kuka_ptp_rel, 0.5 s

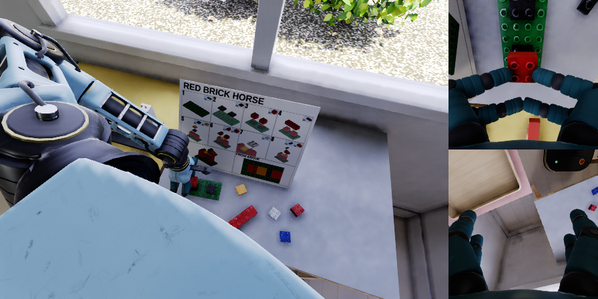R joints 55 128 -40 127 -61 93 99, 259 -440 449, 0 0 -100, 0 100 0, 112, tips 19 -66 131, 19 66 131, -19 66 131, -19 -66 131. L joints 64 81 -124 127 -139 50 -85, 226 311 56, 0 0 -100, -88 -48 0, 19, tips 19 17 110, 19 -19 110, -19 -6 104, -19 6 104. Torso joints 824. Base. Head 40 60. Camera 102 43 727, 38 32 -87, 64 -77 0

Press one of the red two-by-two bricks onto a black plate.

L: PTP_REL {A1 -2.86, A2 -4.31, A3 -0.30, A4 -4.68, A5 -2.87, A6 -2.77, A7 4.12}
L: GRIP(4.7)
